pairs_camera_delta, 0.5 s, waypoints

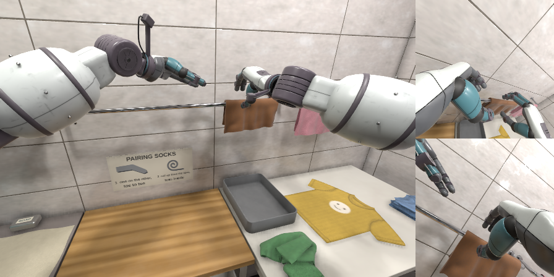R 127 -159 692, -20 33 92, -17 -94 30, 52, tips 21 22 153, 30 94 155, 6 94 155. L -35 -192 617, 88 29 37, 26 36 -90, 64, tips 21 -16 153, 30 -100 155, 6 -101 154. Base. Head -15 22. Camera 1448, 0 -93 -37

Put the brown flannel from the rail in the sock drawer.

R: position x=-3 y=+16 z=+51 rotation rx=+0.0 ry=-0.1 rz=+0.0 grip=+1 thumb thumb_x=+0 thumb_y=+0 thumb_z=+0 | L: position x=+0 y=+0 z=+0 grip=+1 thumb thumb_x=+0 thumb_y=+0 thumb_z=+0 index index_x=+0 index_y=+0 index_z=+0 middle middle_x=+0 middle_y=+0 middle_z=+0 | base forward=+0 left=+0 turn_left=+0.0
